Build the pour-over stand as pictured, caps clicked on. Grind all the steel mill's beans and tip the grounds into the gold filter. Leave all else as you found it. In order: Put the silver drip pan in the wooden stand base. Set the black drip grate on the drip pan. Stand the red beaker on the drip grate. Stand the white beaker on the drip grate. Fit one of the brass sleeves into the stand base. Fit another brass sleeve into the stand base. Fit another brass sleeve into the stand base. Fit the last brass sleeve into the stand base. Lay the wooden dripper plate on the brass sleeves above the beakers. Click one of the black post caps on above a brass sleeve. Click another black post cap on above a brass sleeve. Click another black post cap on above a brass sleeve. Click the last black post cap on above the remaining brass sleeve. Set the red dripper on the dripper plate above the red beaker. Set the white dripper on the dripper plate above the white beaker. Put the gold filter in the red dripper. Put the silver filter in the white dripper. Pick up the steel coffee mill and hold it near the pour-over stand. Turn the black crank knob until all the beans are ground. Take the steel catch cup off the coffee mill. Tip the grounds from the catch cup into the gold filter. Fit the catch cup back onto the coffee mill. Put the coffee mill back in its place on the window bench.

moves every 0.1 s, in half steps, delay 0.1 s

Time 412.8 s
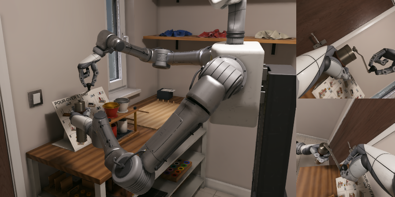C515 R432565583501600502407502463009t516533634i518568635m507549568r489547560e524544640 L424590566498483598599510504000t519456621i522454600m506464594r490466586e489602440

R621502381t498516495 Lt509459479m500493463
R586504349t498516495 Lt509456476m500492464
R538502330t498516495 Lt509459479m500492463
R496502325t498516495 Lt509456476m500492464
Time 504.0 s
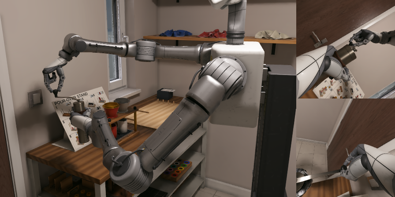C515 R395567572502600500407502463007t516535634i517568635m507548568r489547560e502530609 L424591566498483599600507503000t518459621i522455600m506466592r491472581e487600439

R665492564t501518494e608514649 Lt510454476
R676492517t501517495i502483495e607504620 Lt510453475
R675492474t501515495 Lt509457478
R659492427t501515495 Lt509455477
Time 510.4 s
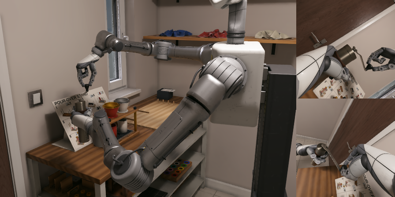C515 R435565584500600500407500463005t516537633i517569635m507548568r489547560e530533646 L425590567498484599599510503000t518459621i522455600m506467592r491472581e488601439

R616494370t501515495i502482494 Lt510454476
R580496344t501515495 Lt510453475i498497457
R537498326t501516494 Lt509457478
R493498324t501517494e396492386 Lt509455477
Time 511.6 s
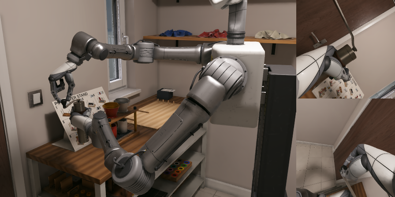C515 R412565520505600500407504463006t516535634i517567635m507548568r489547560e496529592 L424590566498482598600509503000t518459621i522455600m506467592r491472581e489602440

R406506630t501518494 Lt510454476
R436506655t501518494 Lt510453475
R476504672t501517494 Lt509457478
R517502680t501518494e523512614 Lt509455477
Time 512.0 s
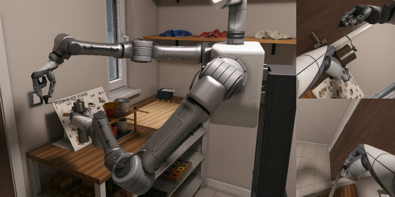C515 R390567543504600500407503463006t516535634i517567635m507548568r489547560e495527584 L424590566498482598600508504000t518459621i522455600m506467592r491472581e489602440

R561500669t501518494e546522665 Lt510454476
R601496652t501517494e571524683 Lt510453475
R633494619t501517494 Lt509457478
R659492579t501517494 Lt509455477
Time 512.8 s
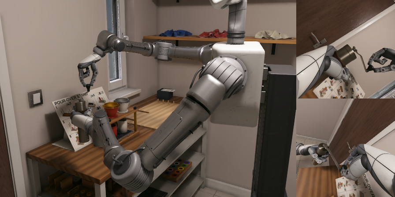C515 R437565583500600500407500463005t516537633i516569635m507548568r489547560e530533647 L425590567498484599599510503000t518459621i522455600m506467592r491472581e488601439

R611496365t501515495i503483495 Lt510454476
R573496338t501515495 Lt510453475
R528498328t501516494 Lt509457478
R482498326t501518494 Lt509455477
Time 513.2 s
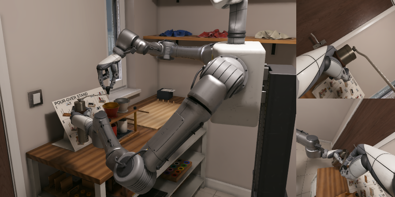C515 R456564555501600500407501463006t516535634i517567635m507548568r489547560e520533637 L424590566498483598599511504000t518459621i522455599m506467592r491472581e490602440

R439500339t501518494i502486495 Lt510454476
R400502363t501519494i501488496e415490361 Lt510453475
R369504402t501519494 Lt509457478
R346506442t501519494 Lt509455477m499490465
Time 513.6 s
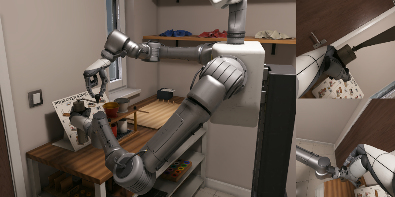C515 R441564523504600501407504463007t516534634i517566635m507548568r489547560e501530608 L424590566499482598600509503000t518459621i522455600m506467592r491472581e489602440

R333508491t501520494 Lt510454476
R337508538t501519494i502486495 Lt510453475
R354508580t501518494 Lt509457478
R380508615t501518494 Lt509455477
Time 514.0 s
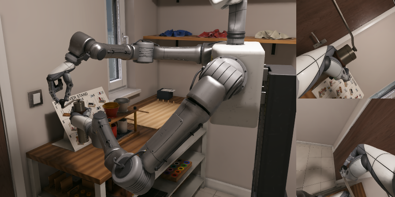C515 R406566522505600500407504463006t516535634i517567635m507548568r489547560e495529587 L424590566498482598600509503000t518459621i522455600m506467592r491472581e489602440

R410506641t501517494 Lt510454476
R449504662t501517494e504492513 Lt510453475
R487502674t501517494e512502569 Lt509457478
R533500681t501517494e533516638 Lt509455477
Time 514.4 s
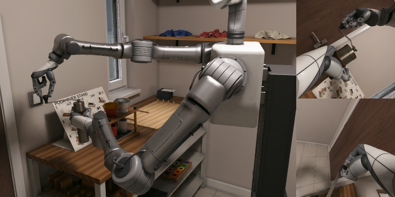C515 R389567550503600500407503463006t516536634i517567635m507548568r489547560e496527590 L424590566498482598600508504000t518459621i522455600m506467592r491472581e488601440

R574500667t501517494e555526674 Lt510454476
R613498640t501517494e579526683 Lt510453475
R634494603t501517494 Lt509457478r500484470
R628494557t501516495i503484495 Lt509455477m500490465
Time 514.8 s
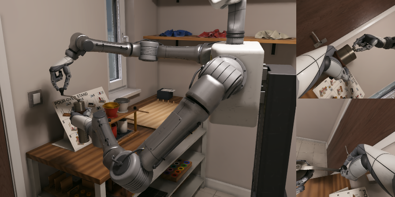C515 R405567581501600500407501463006t516536633i516568635m507548568r489547560e512532627 L424591567498484599600508503000t518459621i522455600m506467592r491472581e487600439

R603494524t500516495 Lt510454476
R560500507t500515495 Lt510453475
R524502500t500515495 Lt509457478
Rt500515495 Lt509455477r501484470
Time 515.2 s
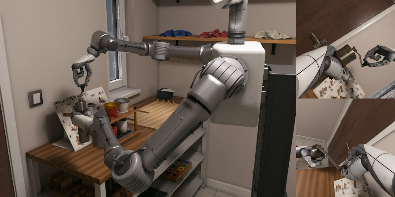C515 R422566585501600500407501463006t516537633i517569635m507548568r489547560e520533637 L425590566498484599599510503000t518459621i522455600m506467592r491472581e488601439

R506502503t500515495 Lt510454476
Rt500515495 Lt510453475
Rt500515495 Lt509457478
Rt500515495 Lt509455477
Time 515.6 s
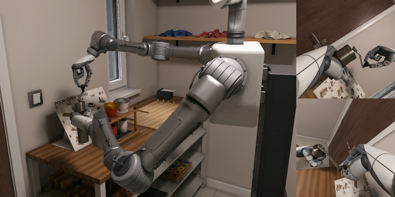C515 R421566585502600499407502463006t516537633i517569635m507548568r489547560e520533638 L424591566498484599599510504000t518459621i522455600m506467592r491472581e488601439

Rt500515495 Lt510454476
Rt500515495 Lt510453475
Rt500512496i501487496 Lt509457478
Rt500504499i500496499 Lt509455477
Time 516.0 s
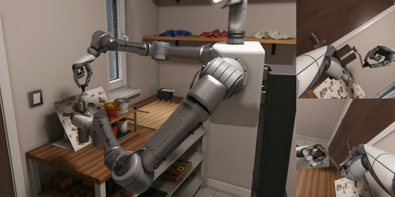C515 R422566585502600499407502463006t516537633i517569635m507548568r489547560e520533638 L424590566498484599599510504000t518459621i522455600m506467592r491472581e488601439

Rt500499500i501500500 Lt510454476
Ri501500500 Lt510453475
Rt500499500i501500500 Lt509457478
Rt500499500 Lt509455477
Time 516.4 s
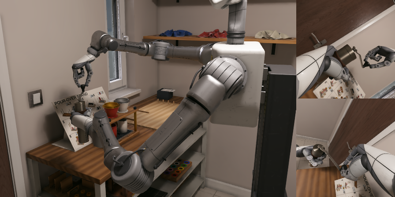C515 R422566585502600499407502463008t516536633i517571636m507548568r489547560e520533638 L424590566498484599599510504000t518459621i522455600m506467592r491472581e488601439

Rt500497500i500501500 Lt510454476
Rt499493500i499503499m500499503r500499503 Lt510453475
Ri499503499m500499507r500497507 Lt509457478
Rt499495501i499502500m500498508r500497507 Lt509455477r502484470
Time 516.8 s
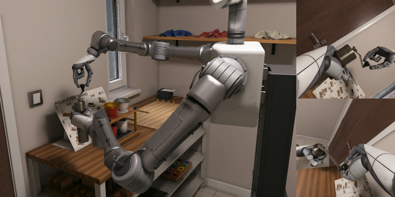C515 R422566586502600500407502463015t515531633i517576635m507548570r489546562e520533638 L424590566498483599599510504000t518459621i522455599m506467592r491472581e488601439

R504498499i499501500m500500507r500498506 Lt510454476
R499498496496500497500m500500505r500499504 Lt510453475
R493498495493500493500i500499500r500500503 Lt509457478
R493496495i500498500 Lt509455477
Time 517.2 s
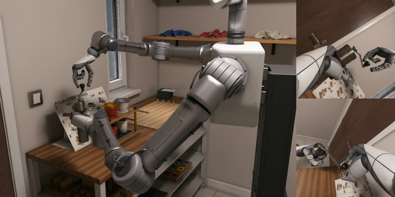C515 R422566585504600498407503463019t515527634i516578635m507547579r489543570e519533637 L424590566497483599599510504000t518459621i522455600m506467592r491472581e489602440

R499496496496500497500i500497500 Lt510454476
R503498496m500501501 Lt510453475
Lt509457478
Rt500502500 Lt509455477
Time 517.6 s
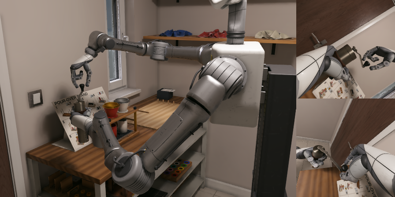C515 R420566584506600496407504463018t515527634i516575635m507547580r489544571e519533636 L424590566497483598599510505000t518459621i522455600m506467592r491472581e489602440

Rt501505500i500496500 Lt510454476
Rt501505500i500495500 Lt510453475
Rt501505500i500495500 Lt509457478
Rt501504500i500495500 Lt509455477
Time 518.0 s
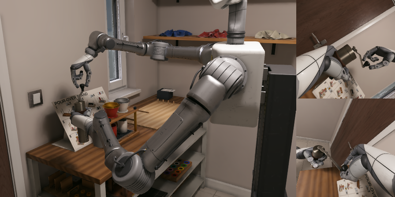C515 R420566585506600496407504463012t515532634i516571635m507547580r489544571e519533636 L424590566497483598599510505000t518459621i522455600m506467592r491472581e489602440

Rt500499500i500495500 Lt510454476
Rt500504499i500495499 Lt510453475
Rt501512496i502490496m500500497r500500498 Lt509457478
Rt502520494i503484494r500500497 Lt509455477
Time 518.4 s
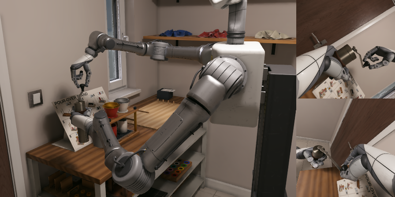C515 R421566585506600496407504463010t515532635i516569636m507547580r489544571e519533636 L424590566497483599599510504000t518459621i522455600m506467592r491472581e489602440

Rt502519494i503484495m500500497r500500497 Lt510454476
Rt501518494i502484495m500500497r500500497 Lt510453475
Rt501518495m500500497r500500497 Lt509457478
Rt501517495m500500497r500500497 Lt509455477r501484469
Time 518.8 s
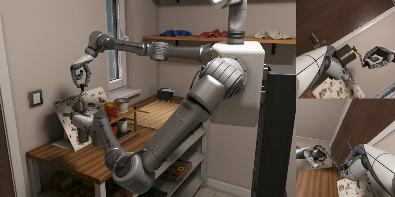C515 R421566585506600496407504463008t516534634i517569635m507548576r489544567e519533636 L424590566497483598599510505000t518459621i522455600m506467592r491472581e489602440

Rt501517495m500500497r500501497 Lt510454476
Rt501517494m500500497r500501497 Lt510453475
Rt501517494m500500497r500501497 Lt509457478
Rt501517494m500500497 Lt509455477
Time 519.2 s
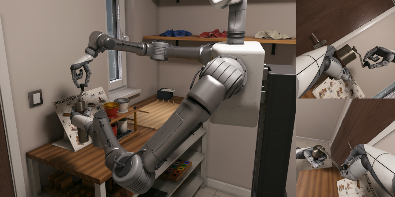C515 R421566585506600496407504463008t516534634i517569635m507548572r489545563e519533636 L424590566497483598599510505000t518459621i522455600m506467592r491472581e489602440

Rt501513496i502487496r500501499 Lt510454476
Rt500504499i500496499m500500501r500500501 Lt510453475
Rt500499500i500501500m500500502 Lt509457478
Lt509455477
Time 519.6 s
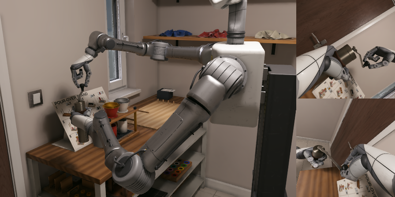C515 R421566585506600496407504463008t516534634i516569635m507548570r489545562e519533636 L424590566497483598599510505000t518459621i522455600m506467592r491472581e489602440

Lt510454476
Rt500499500i500501500 Lt510453475
Rt500498500i500503500 Lt509457478
Rt500497500 Lt509455477
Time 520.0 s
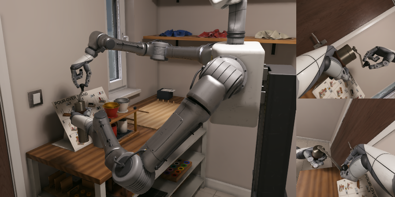C515 R421566585506600496407504463011t515532634i517571635m507548571r489545562e519533636 L424590566497483598599510505000t518459621i522455600m506467592r491472581e489602440

Rt500498500i500501500 Lt510454476
Rt500498500m500500502r500499503 Lt510453475
Rm500501504r500499506 Lt509457478
R504496501m500501504r500499506 Lt509455477
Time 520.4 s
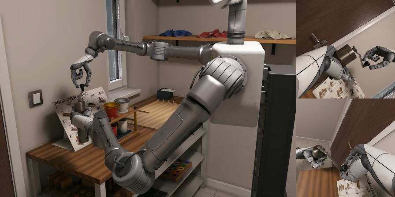C515 R420566585506600496407504463015t515529634i517573635m507548572r489545563e519533636 L424590566497483598599510505000t518459621i522455600m506467592r491472581e489602440

R502496502t500501500m500499507r500499506 Lt510454476
Rt501504500i500496500 Lt510453475
Rr500500502 Lt509457478
Rt501504500i500496500 Lt509455477
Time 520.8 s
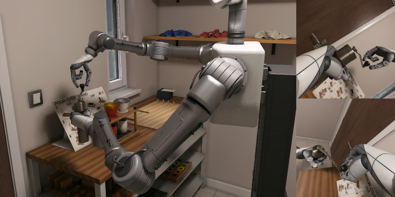C515 R420566585506600496407504463012t515531634i517571635m507547580r489543571e518533636 L424590566497483598599510505000t518459621i522455600m506467592r491472581e489602440

Rt500499500 Lt510454476
Rt500505498i500494498m500500499r500500499 Lt510453475
R504498499t501513496i502487496m500500497r500500497 Lt509457478
Rt502518494i503483494m500500496r500500497 Lt509455477
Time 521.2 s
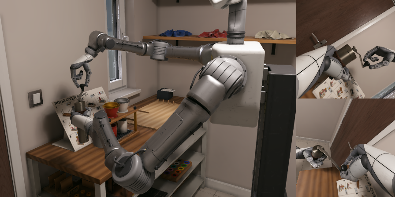C515 R420566585506600496407504463011t515531634i516569635m507547580r489543571e518533636 L424590566497483598599510505000t518459621i522455599m506467592r491472581e489602440

Rt501517495r500500497 Lt510454476m499490465
Rt501517496m500500497r500500497 Lt510453475
Rt501516496m500500497r500500497 Lt509457478
Rt501516495m500500497r500500497 Lt509455477
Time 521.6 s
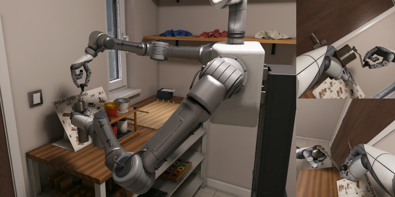C515 R420566585506600496407504463008t516533634i517568635m507547575r489543567e519533636 L424590566497483598599510505000t518459621i522455600m506467592r491472581e489602440

Rt501516495m500500497r500501497 Lt510454476
Rt501516495m500500497r500501497 Lt510453475
Rt501516495m500500497r500501497 Lt509457478
R511496498t501516495m500500497r500501498 Lt509455477
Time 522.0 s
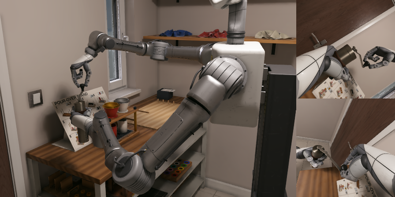C515 R420566585506600496407504463008t516533634i517568635m507547572r489544563e519533636 L424590566497483598599510505000t518459621i522455600m506467592r491472581e489602440

R539496499t501516495m500501497 Lt510454476
R576496493t501516495r500502499 Lt510453475m500490465
R619492470t501516495m500501499 Lt509457478
R643488438t501516495e551496546 Lt509455477
